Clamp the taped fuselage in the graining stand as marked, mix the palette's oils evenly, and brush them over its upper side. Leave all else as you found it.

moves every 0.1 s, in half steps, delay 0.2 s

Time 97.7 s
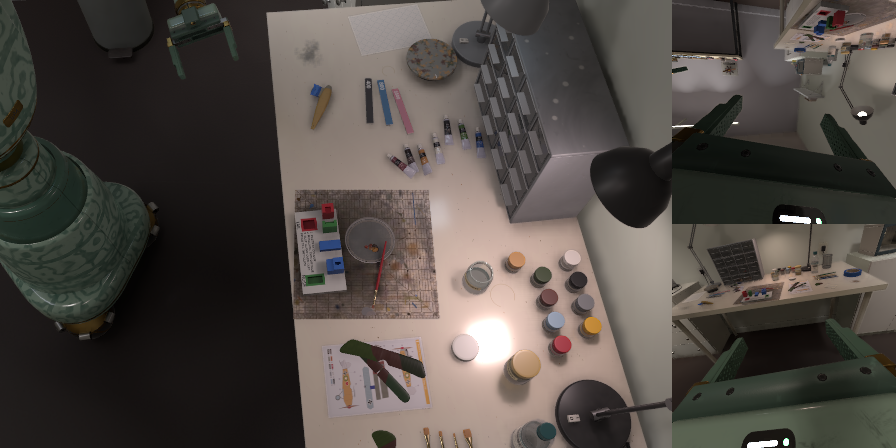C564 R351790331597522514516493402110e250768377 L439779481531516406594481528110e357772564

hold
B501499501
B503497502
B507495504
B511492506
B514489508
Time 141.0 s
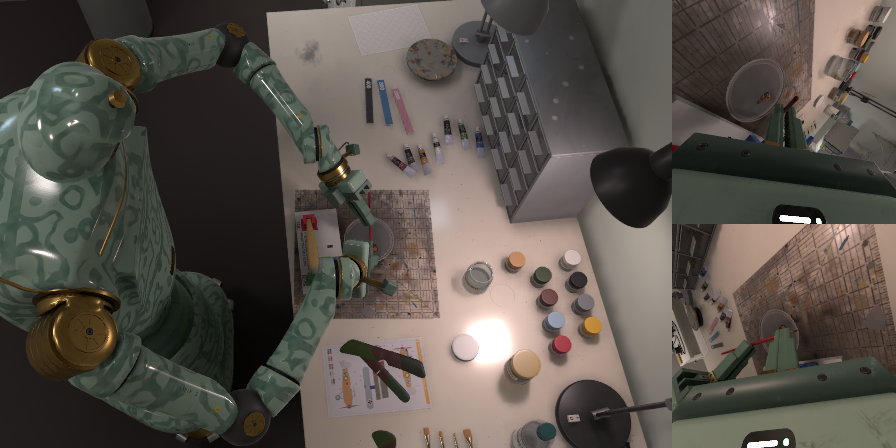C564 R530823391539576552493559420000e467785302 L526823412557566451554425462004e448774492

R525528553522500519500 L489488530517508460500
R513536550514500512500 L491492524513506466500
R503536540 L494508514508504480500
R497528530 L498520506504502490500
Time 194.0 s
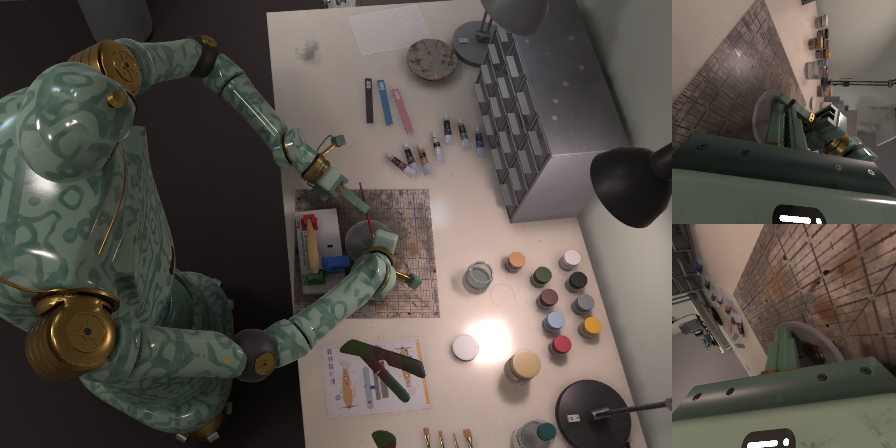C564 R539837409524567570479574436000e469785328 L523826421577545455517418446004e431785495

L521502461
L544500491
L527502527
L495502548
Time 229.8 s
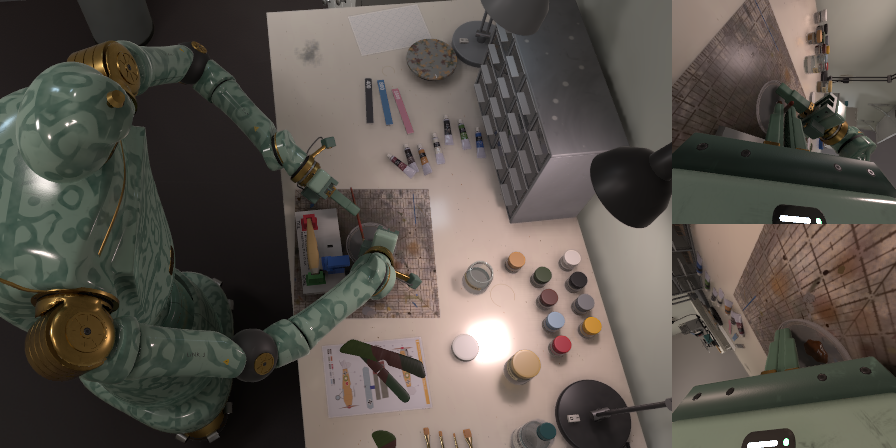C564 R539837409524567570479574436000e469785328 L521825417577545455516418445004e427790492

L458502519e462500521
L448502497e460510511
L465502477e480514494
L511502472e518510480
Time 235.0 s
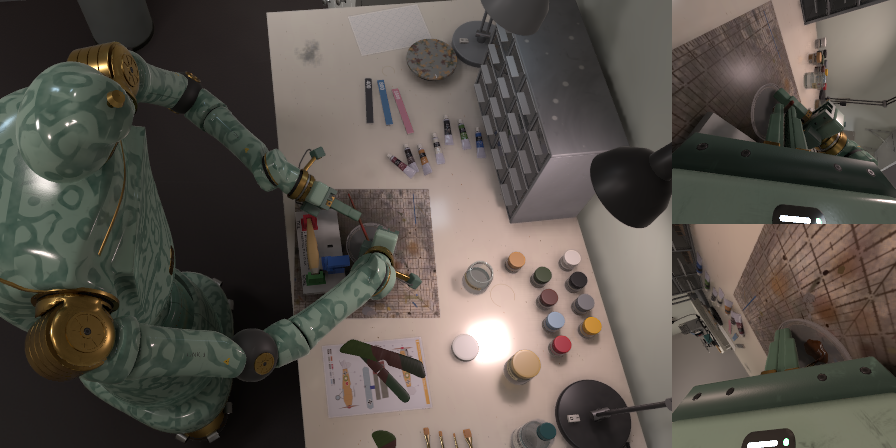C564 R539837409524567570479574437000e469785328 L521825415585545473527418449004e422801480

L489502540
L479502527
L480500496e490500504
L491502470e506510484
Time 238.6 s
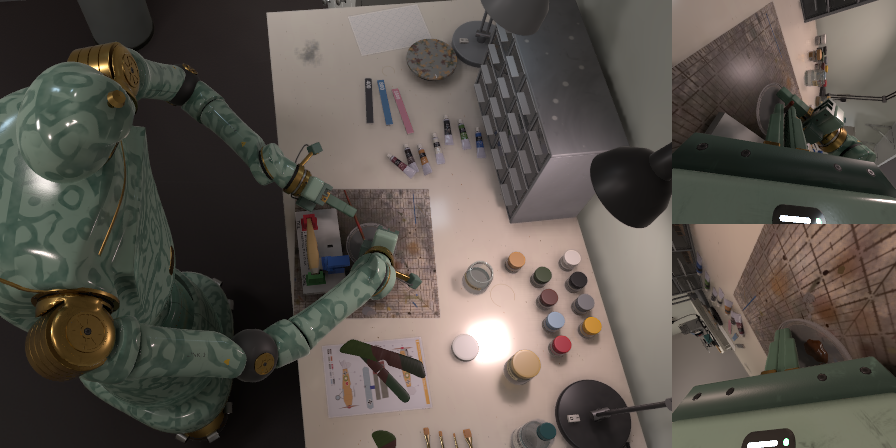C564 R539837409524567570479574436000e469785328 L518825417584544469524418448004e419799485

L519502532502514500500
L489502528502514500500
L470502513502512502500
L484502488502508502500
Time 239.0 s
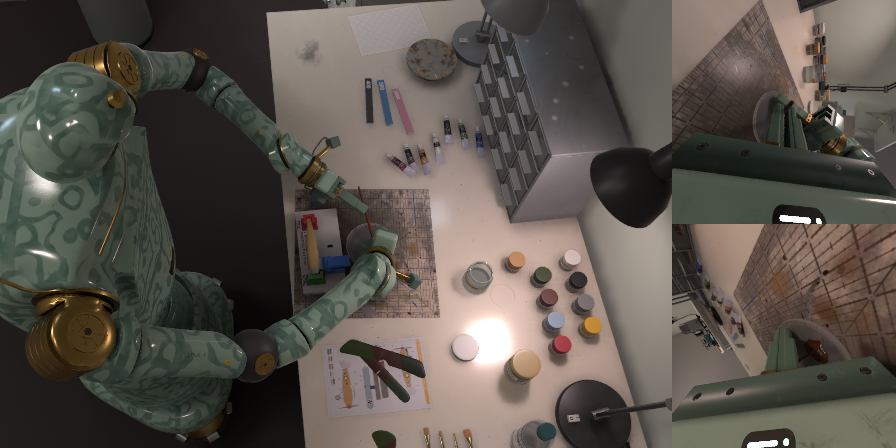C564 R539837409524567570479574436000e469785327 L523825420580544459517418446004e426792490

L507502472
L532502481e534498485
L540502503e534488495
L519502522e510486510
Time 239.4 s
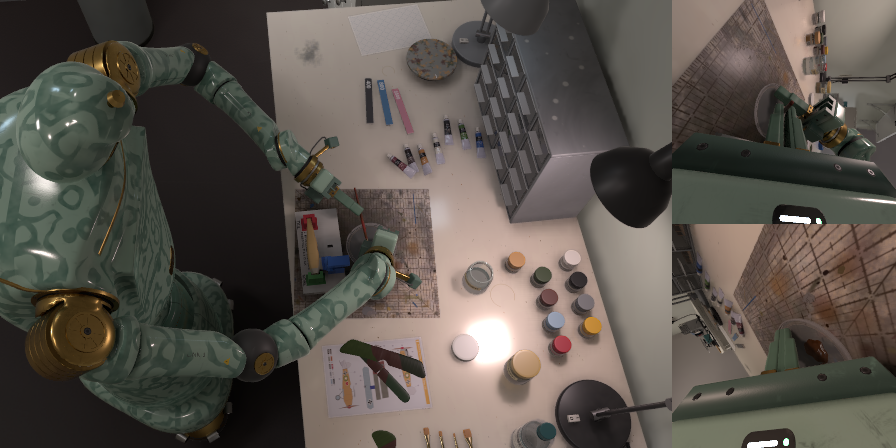C564 R539837409524567570479574436000e469785328 L522825418578544455515418445004e426790492

L487502528e482490520
L470502513e472500513
L470502491e480508500
L495502474e506510486
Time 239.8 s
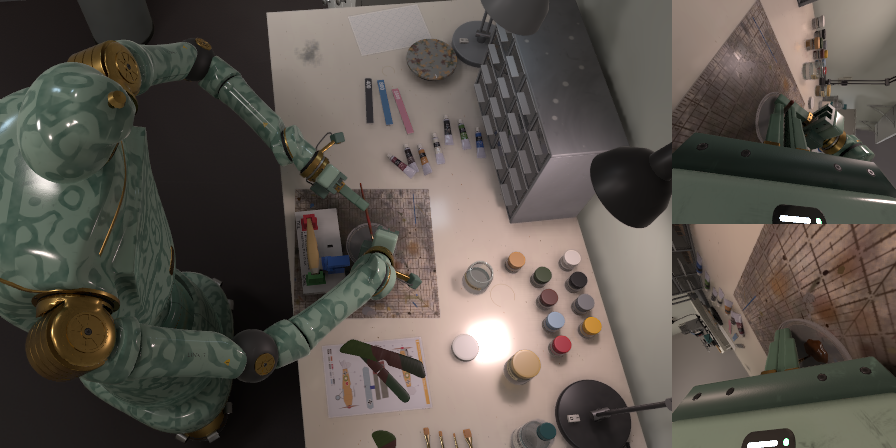C564 R539837409524567570479574436000e469785327 L523825422578544455515418445004e428788494

L525502471e527508477
L538502493e532498487
L528502517e516488504
L497502526e490490516
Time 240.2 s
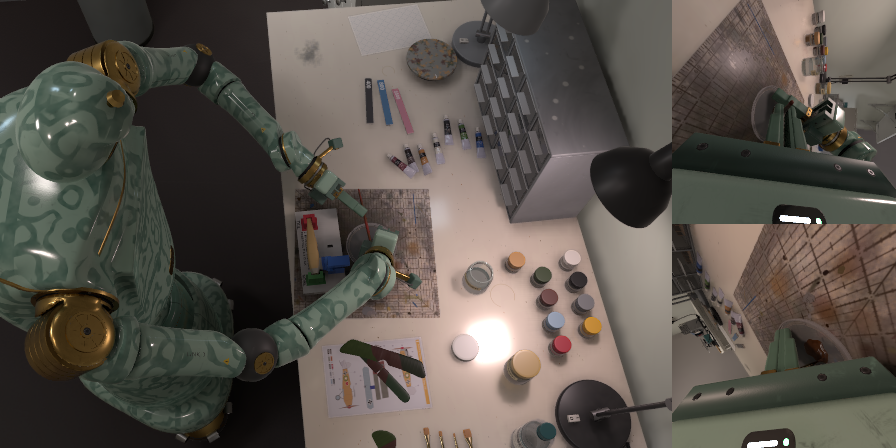C564 R539837409524567570479574437000e469785328 L524825417577544455515418445004e429790491

L468502519e470496519
L466502497e474508507
L483502476e494512490
L513502474e518510482
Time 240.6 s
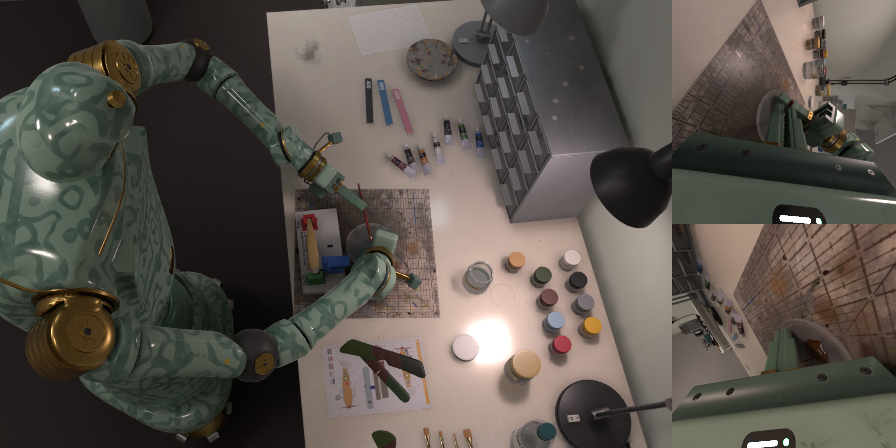C564 R539837409524567570479574436000e469785328 L522825421578544455515418445004e427788494

L536502485e534500483
L528502509e522490499
L505502528e496486516
L477502525e476494519
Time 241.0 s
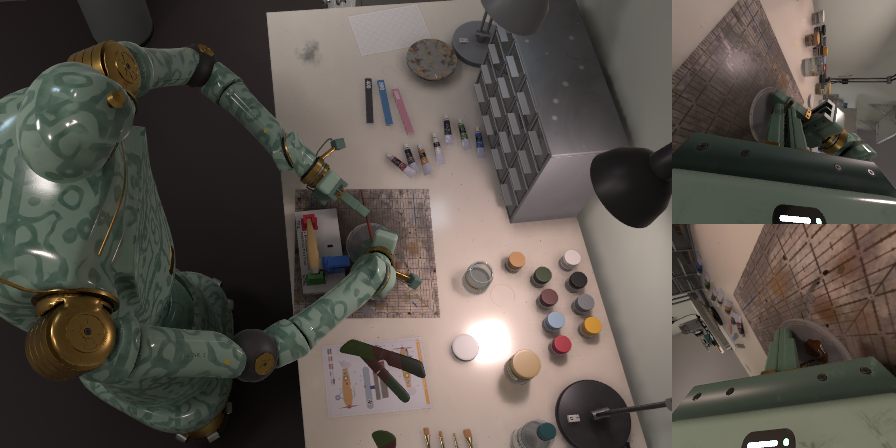C564 R539837409524567570479574437000e469785328 L525825417577544455515418445004e430790491

L462502505e468504513
L478502485e486510496
L505502472e512510482
L530502483e530502483
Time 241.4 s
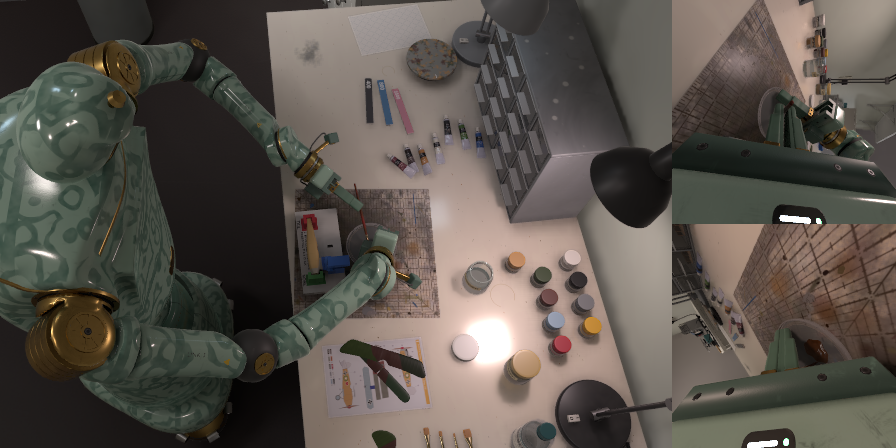C564 R539837409524567570479574436000e469785327 L520825421578544456515418445004e426789494

L538502503e530492493
L517502522e508488510
L487502528e482490520
L468502513e472500515
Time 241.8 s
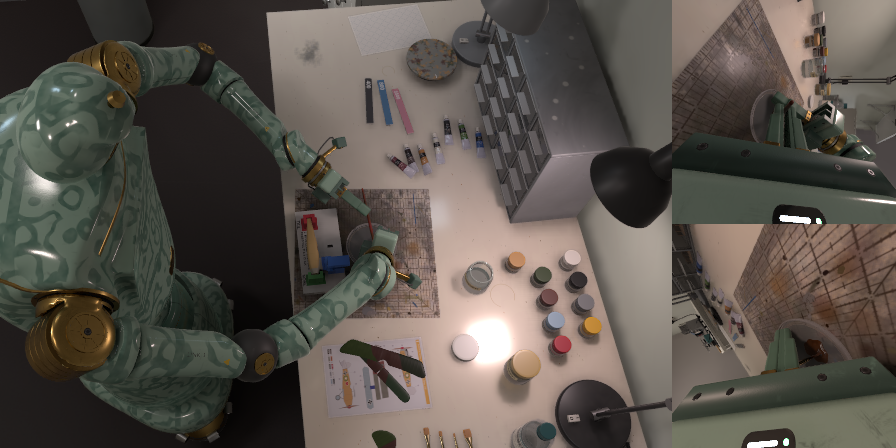C564 R539837409524567570479574437000e469785328 L525825419577544455515418445004e430789492

L470502491e478508501
L497502476e504512486
L527502473e527508477
L538502495e532496489
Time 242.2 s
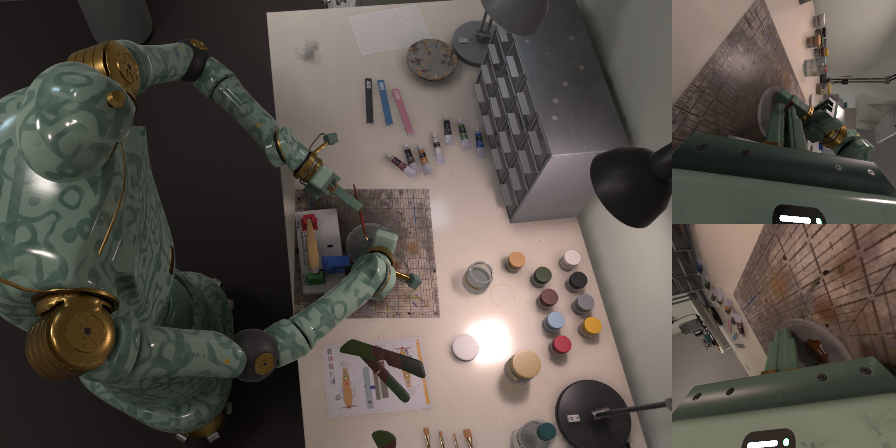C564 R539837409524567570479574436000e469785328 L520825420578544455515418445004e426789494

L528502517e518488504
L497502526e490490516
L468502519e470496517
L468502495e476508505
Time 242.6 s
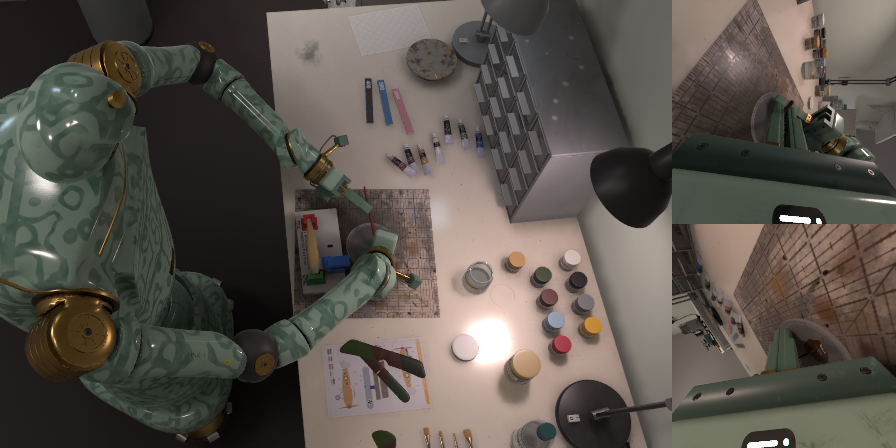C564 R539837409524567570479574437000e469785327 L526825420577544455515418445004e431789492

L485502474e496514488
L515504474e520510482
L536502485e534498483
L528502509e520490500
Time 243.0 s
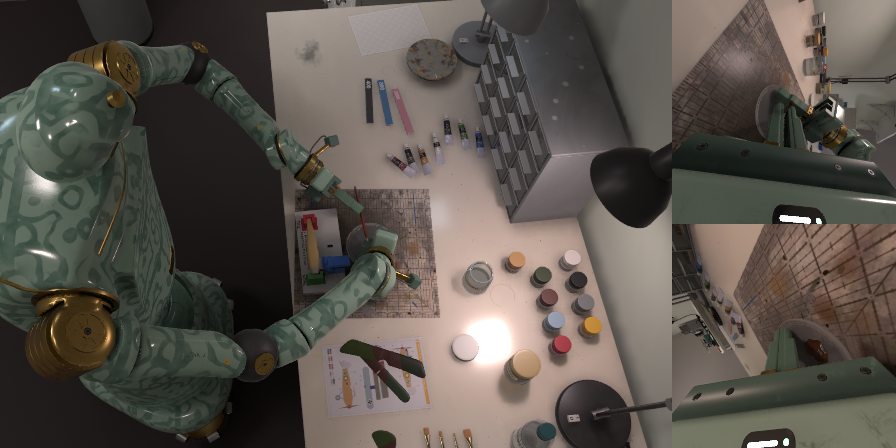C564 R539837409524567570479574436000e469785328 L521825418578544455515418445004e426790493

L505502528e496488514
L477502523e476496519
L460502505e468504513
L476502483e486510496
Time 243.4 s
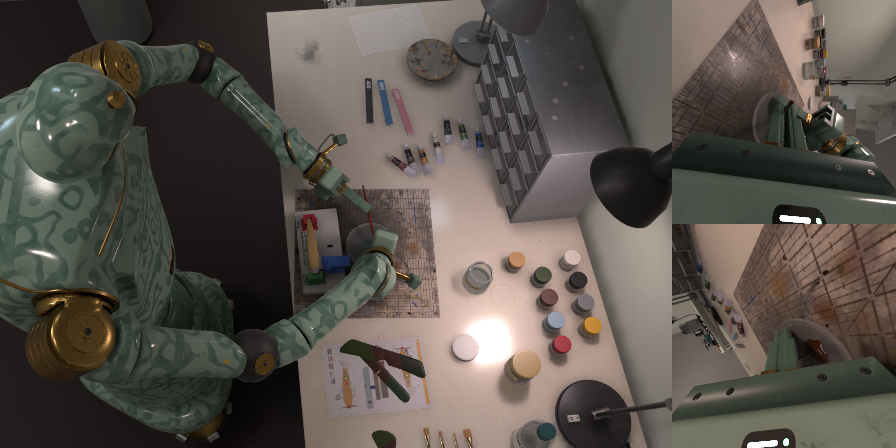C564 R539837409524567570479574437000e469785328 L525825421578544455515418445004e430788492

L505502472e514510482
L530504483e528502483
L536504503e528494493
L508502518e502492508
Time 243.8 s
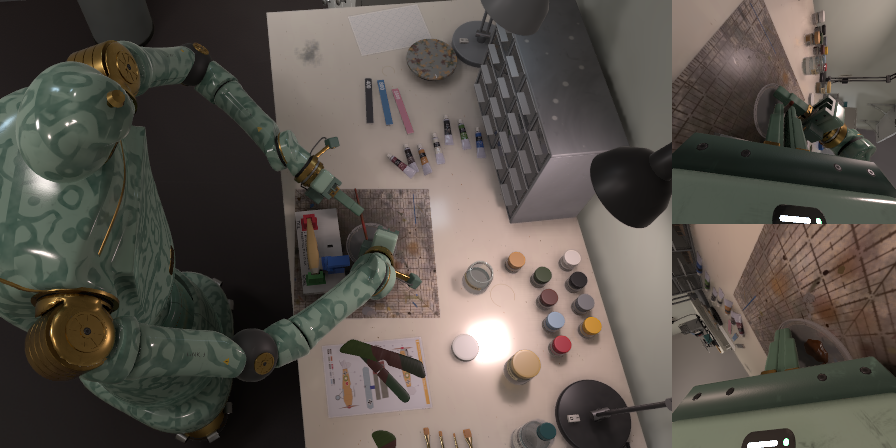C564 R539837409524567570479574436000e469785328 L522825417578544455515418445004e427790492

L479502523e478494517
L476502513e480496512
hold
hold
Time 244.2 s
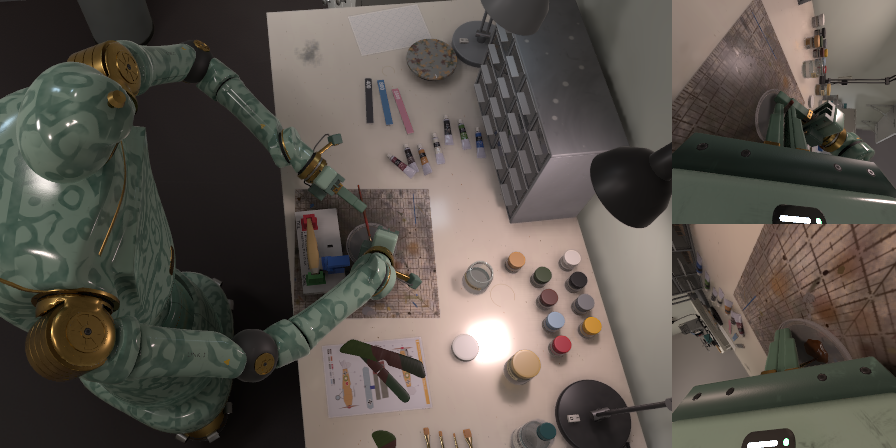C564 R539837409524567570479574436000e469785328 L522825421578544455515418445004e427789493

hold
L496502496
L494502490
L504502482
L520502480
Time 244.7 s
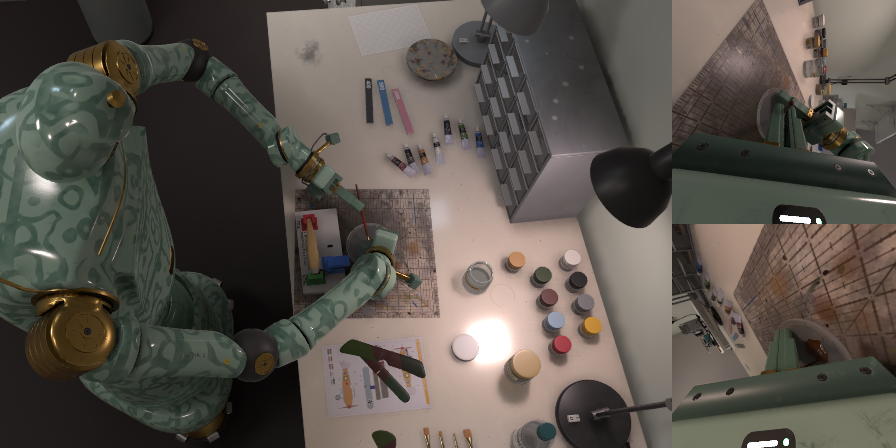C564 R539837409524567570479574436000e469785328 L521825421578544455515418445004e426789494

L532502491502500500500
L530504505
L512504518
L493502524502500500500
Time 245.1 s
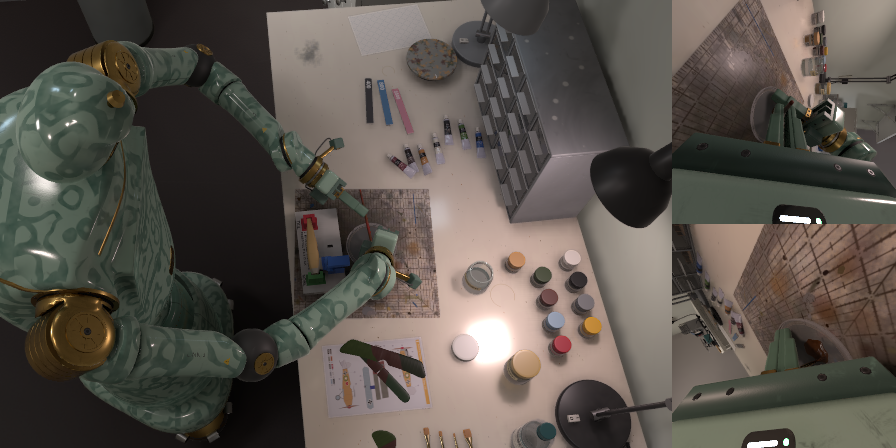C564 R539837409524567570479574437000e469785328 L524825417578544455515418445004e430790491

L472502517
L462502507
L470502493
L486502484
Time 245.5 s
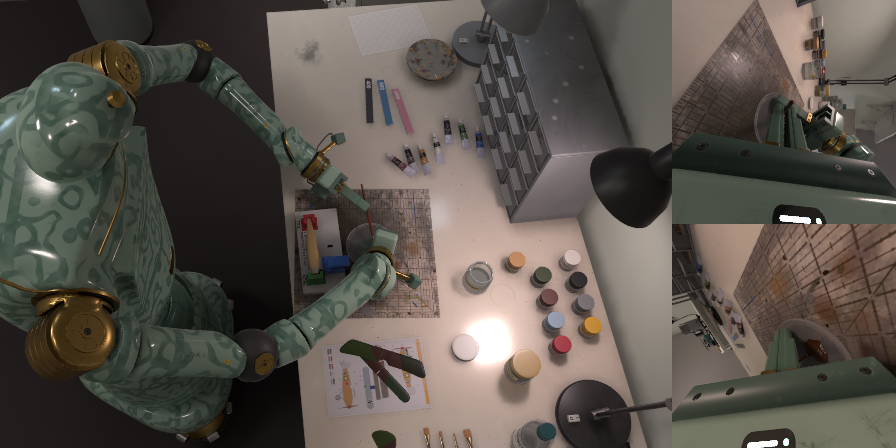C564 R539837409524567570479574437000e469785328 L523825421578544455514418445004e428789493

L510502482
L530502487
L534502503
L526502515
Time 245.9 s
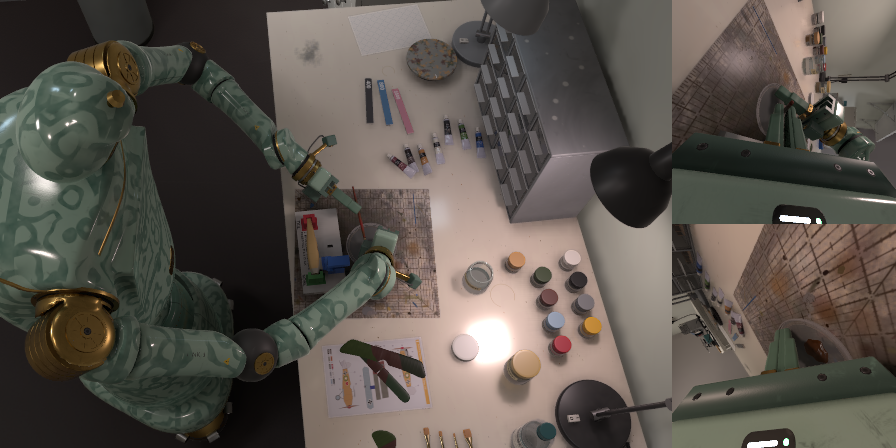C564 R539837409524567570479574436000e469785328 L521825419578544455514418445004e426790492

L505504522
L482504520
L470502511e476496517
L470502499e482500508
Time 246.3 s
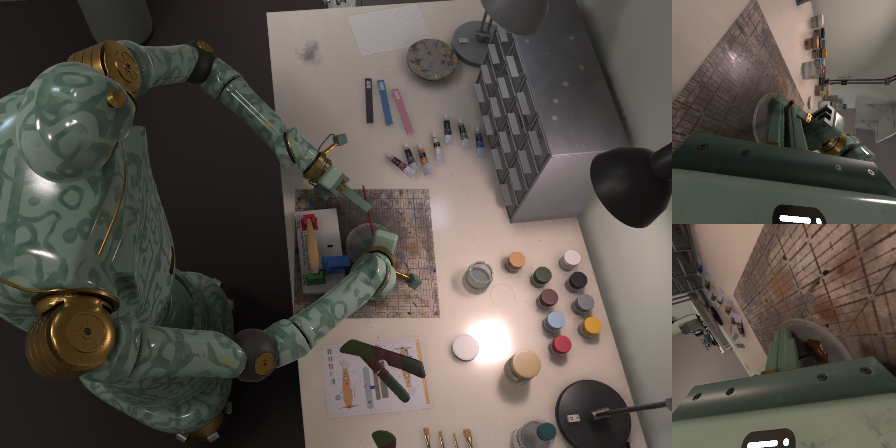C564 R539837409524567570479574437000e469785328 L525825421578544454514418445004e429789493

L488502484e496506496
L508502480e514506488
L528502485e530502485
L540502495e534496487
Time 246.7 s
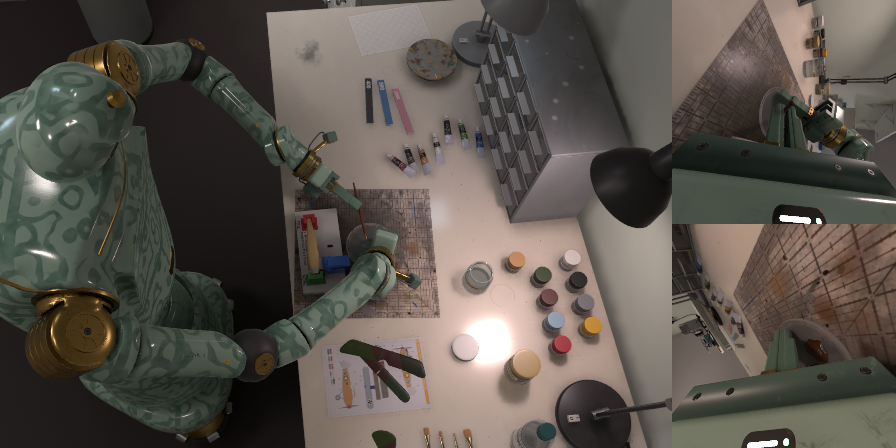C564 R539837409524567570479574436000e469785328 L520825421578544455514418445004e425789494

L532502507e524492495
L514502518e506490506
L490504518e488494512
L474504511e476500513
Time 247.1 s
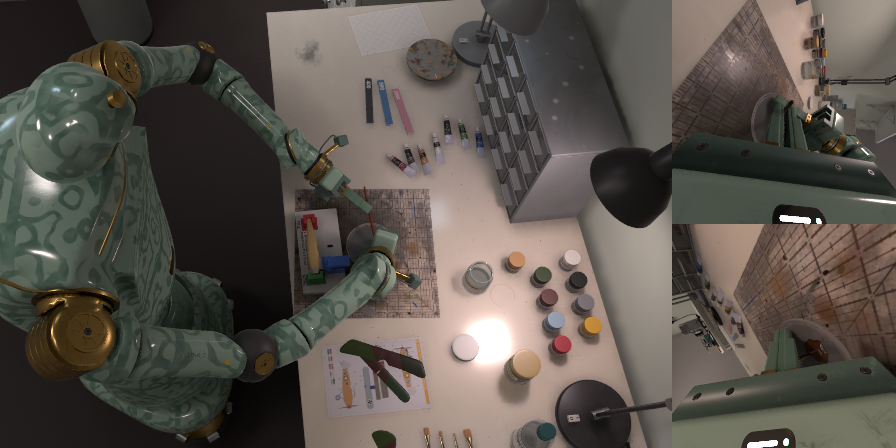C564 R539837409524567570479574436000e469785328 L526825420578544455514418445004e431788492

L470502497e478506505
L478502485e488508496
L499502476e508508488
L521502477e524506483
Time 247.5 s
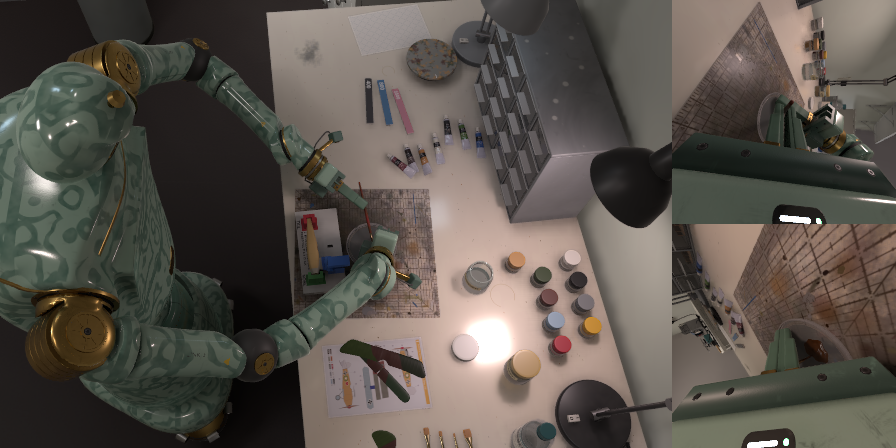C564 R539837409524567570479574436000e469785328 L523825422578543455514418445004e427789494

L530502487e528500487
L526502499e522496493
L514502514e508492504
L499502522e492492512
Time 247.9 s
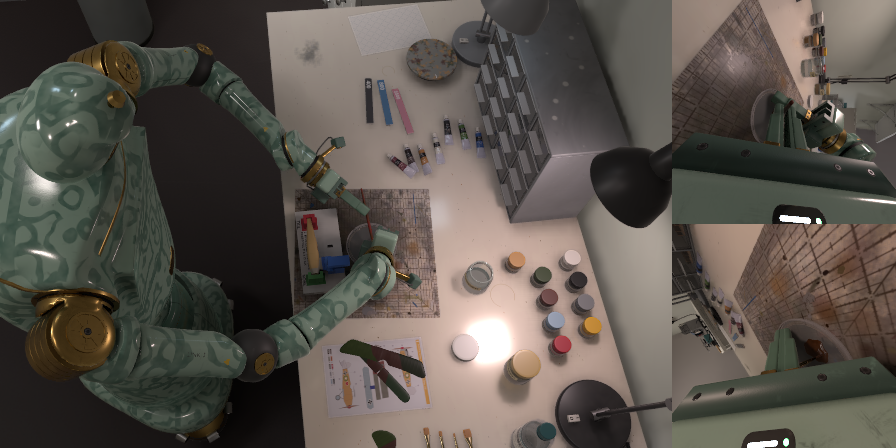C564 R539837409524567570479574437000e469785328 L525825418578544455514418445004e430790491

L476504517e476498515
L464504503e470504511
L470502489e480506502
L486502480e496508494
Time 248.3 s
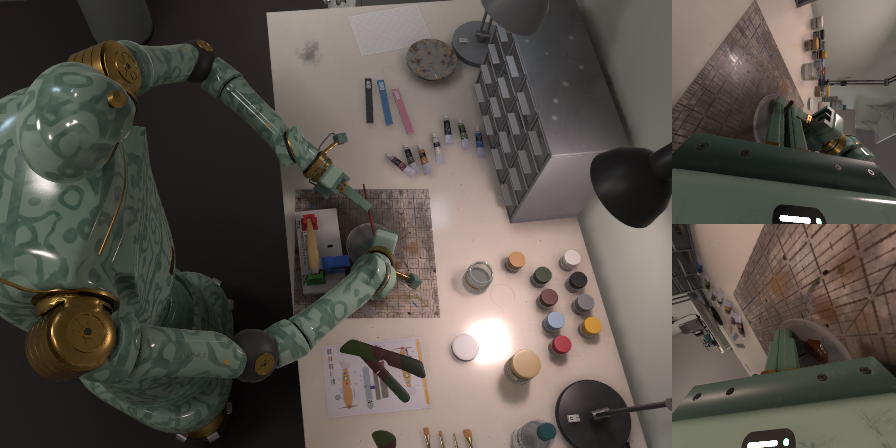C564 R539837409524567570479574437000e469785327 L525825421578543455514418445004e428789493

L510502480e516506488
L526502487e526500487
L530502501502500500500e524494493
L522504513
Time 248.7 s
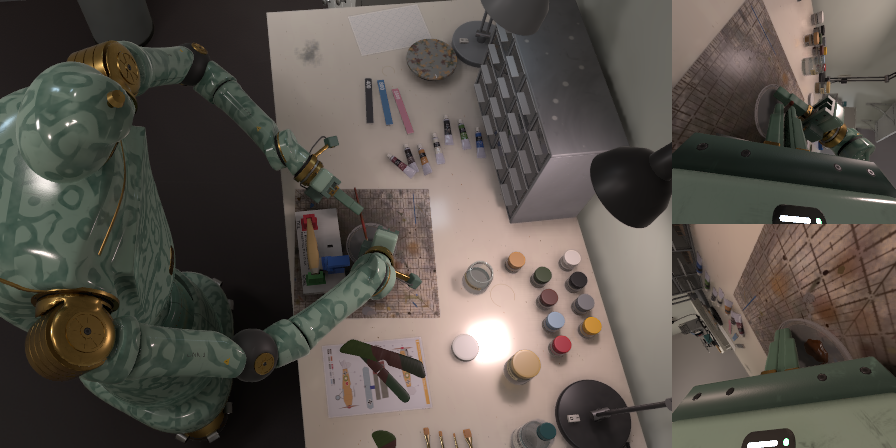C564 R539837409524567570479574436000e469785328 L521825418578544455514418445004e427790492

L501504522
L481502522
L466502511
L466502497
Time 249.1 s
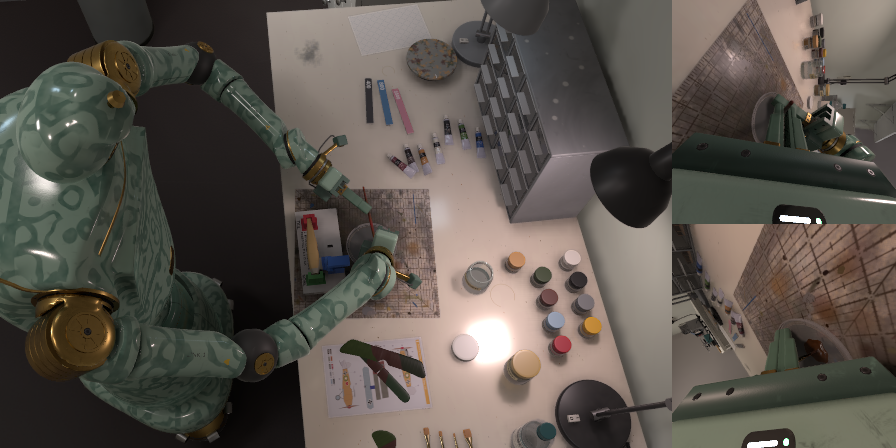C564 R539837409524567570479574437000e469785328 L525825420578543454513418445004e429789492

L484502486
L506502480
L526502485
L538502497
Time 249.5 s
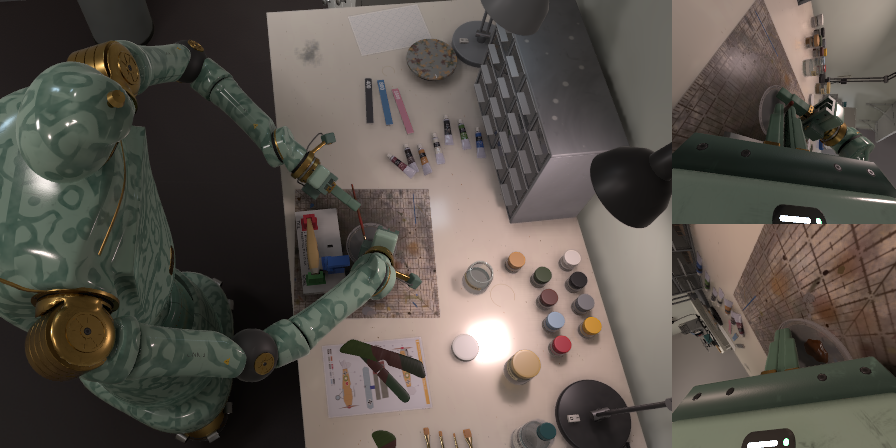C564 R539837409524567570479574436000e469785328 L519825420578543456514418445004e424790494

L532502513
L514502520
L488504516
L470502505
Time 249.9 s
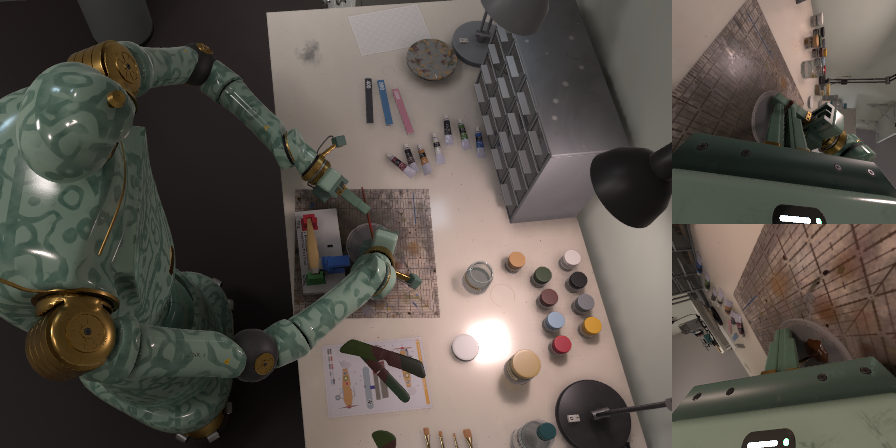C564 R539837409524567570479574437000e469785328 L525825419578544455514418445004e429789492

L476502499
hold
hold
L478502493e490500504
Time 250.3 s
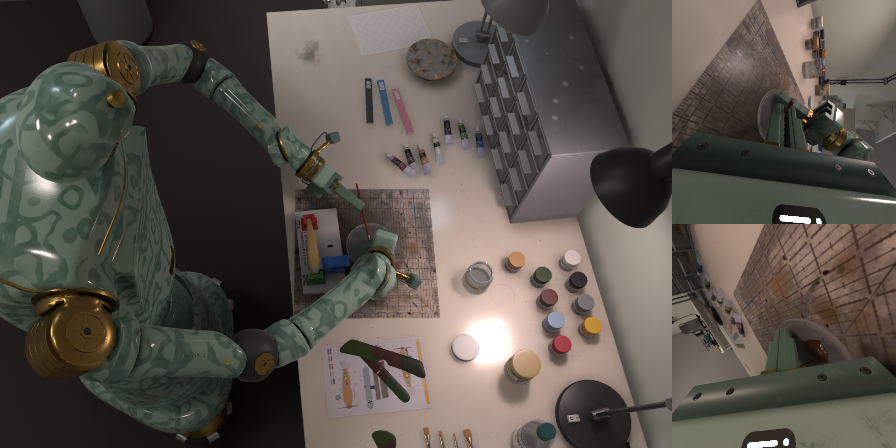C564 R539837409524567570479574436000e469785328 L522825421578543456514418445004e425790493

L466502483e482506502
L493502474
L533502471
L552502489
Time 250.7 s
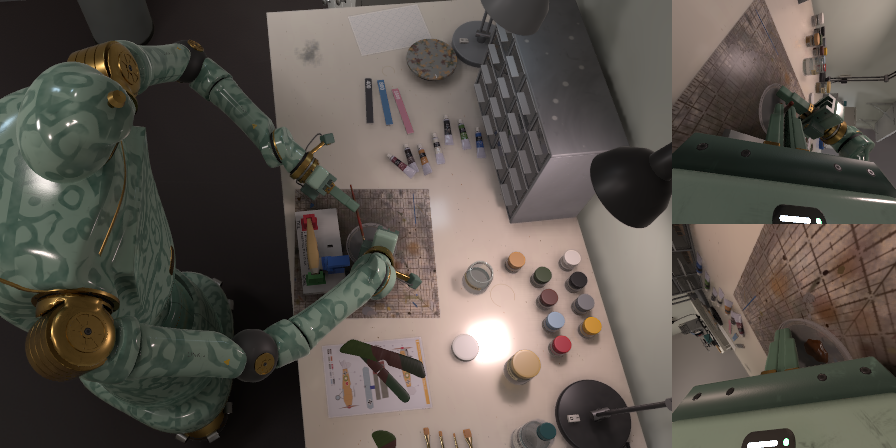C564 R539837409524567570479574436000e469785328 L518824420578543456514418444004e423790494

L544502511
L509502528
L471502533
L450502515
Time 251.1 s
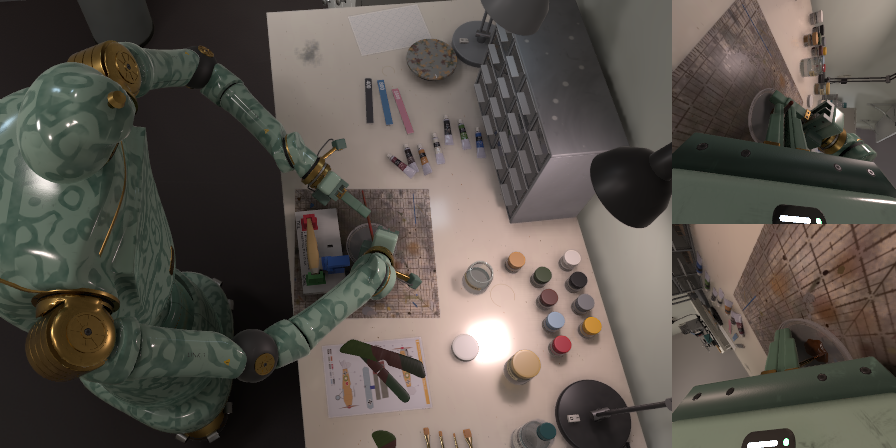C564 R539837409524567570479574437000e469785328 L526825417578544455514418445004e430790491

L454502491
L491502474
L533502469
L554502487e550494483
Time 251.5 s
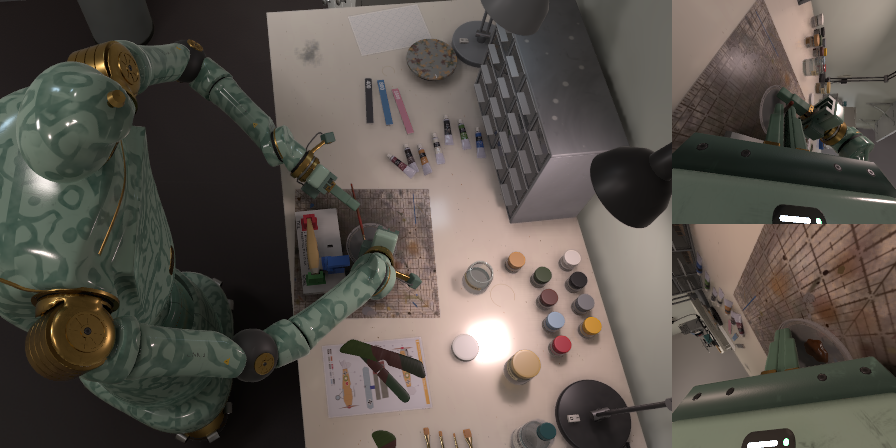C564 R539837409524567570479574436000e469785328 L518824421578543455514418444004e423790494

L544502507
L509502526
L475502533
L454502513
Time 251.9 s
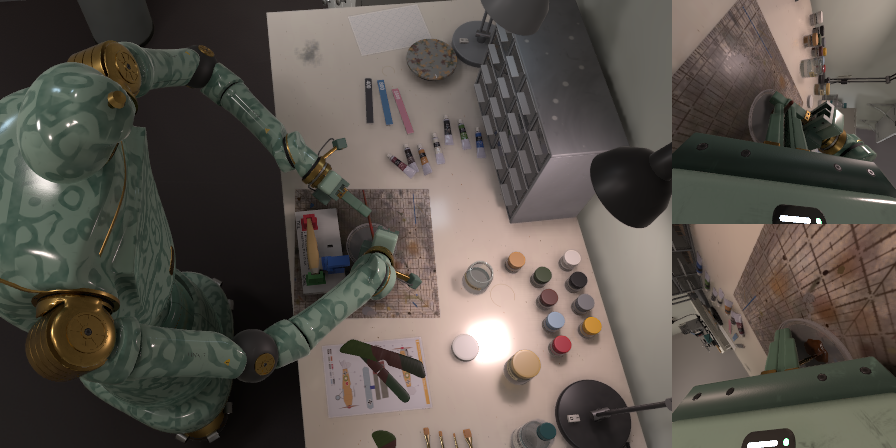C564 R539837409524567570479574437000e469785327 L526825418578544455514418445004e431790491

L456502489
L493502472
L533502467
L548502483
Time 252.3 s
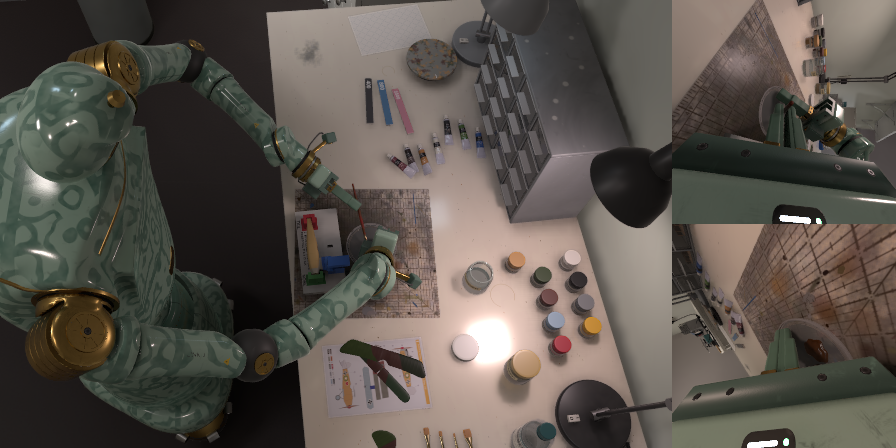C564 R539837409524567570479574436000e469785327 L519824420578543455514418444004e424790494

L538502505
L507502526
L473502531
L450502515e461496523
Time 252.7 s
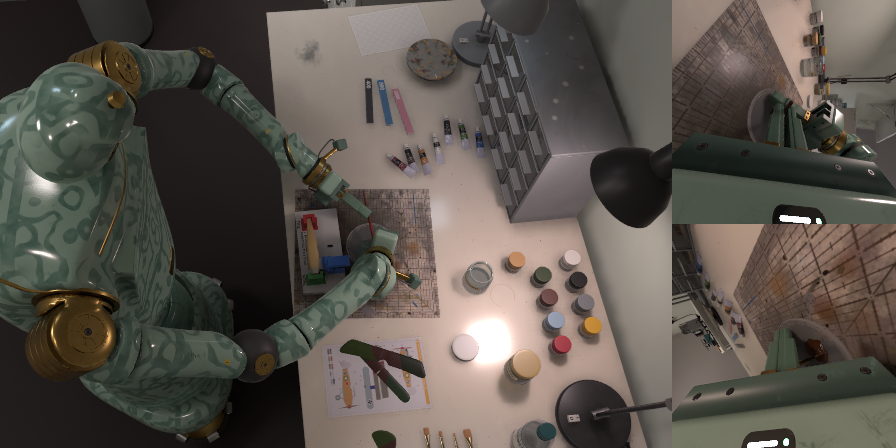C564 R539837409524567570479574437000e469785327 L526825417578544455514418445004e430790490

L452502491
L489502472
L531502469
L550502489
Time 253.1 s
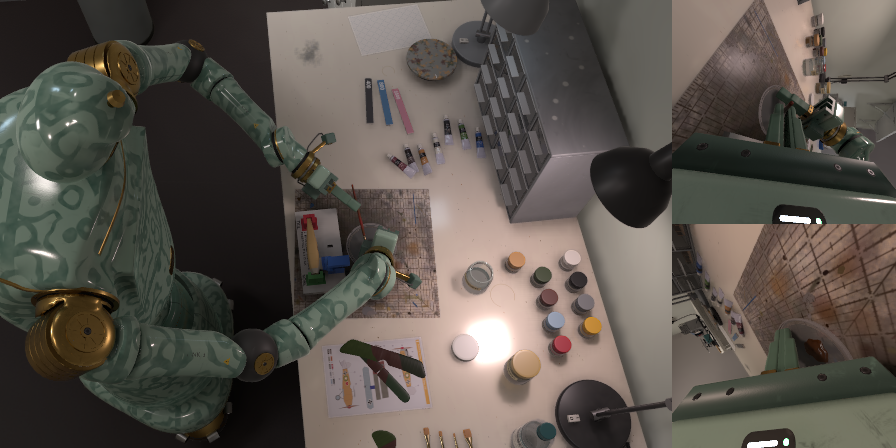C564 R539837409524567570479574436000e469785328 L518824420578544455514418444004e424790494

L542502511
L505502528
L469502533
L450502513
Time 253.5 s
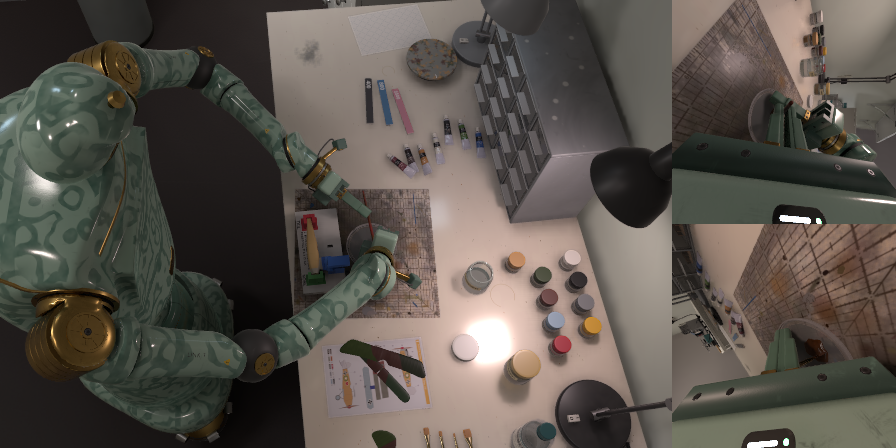C564 R539837409524567570479574437000e469785328 L526825417578544455514418445004e430790490

L454502491
L493502474
L533502471e539504477
L552502487
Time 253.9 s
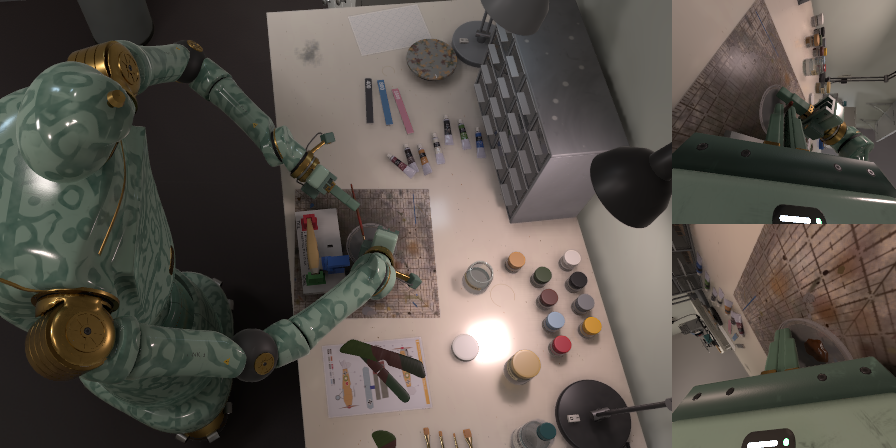C564 R539837409524567570479574436000e469785328 L518824421578543455514418444004e423791494

L544502509
L509502526
L475502533
L454502513
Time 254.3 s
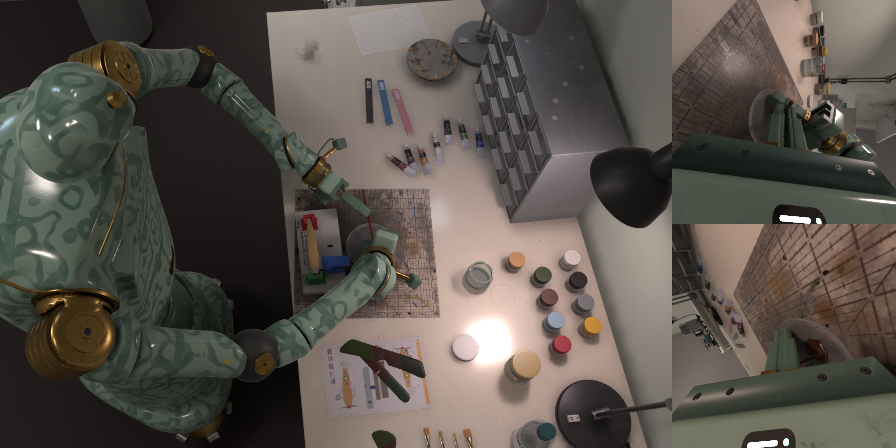C564 R539837409524567570479574437000e469785328 L526825418578544455514418445004e430790491

L456502489
L493502470
L533502467
L550502485
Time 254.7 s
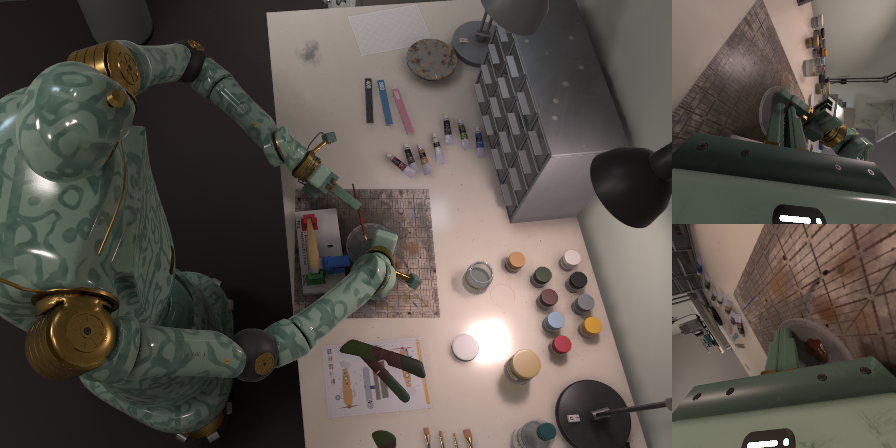C564 R539837409524567570479574436000e469785328 L519824421578543455514418444004e423790494

L538502507
L505502524
L473502531e475486529
L452502513
